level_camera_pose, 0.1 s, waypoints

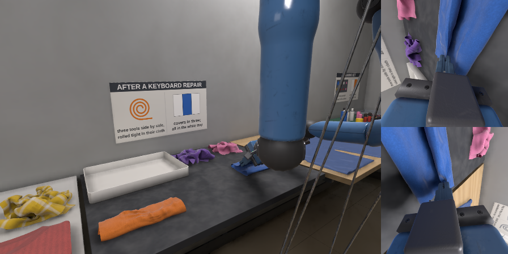R 406 347 961, -37 69 62, -32 -72 61, 2. L 229 347 860, -37 69 62, 32 72 -61, 2. Base. Camera 388, -1 20 98, 100 4 0
R602587490463569562468428561002 L557587465463569562532572439002 B500500500

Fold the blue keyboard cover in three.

R604589486461565566470424558003 L560589460461565566530576443003
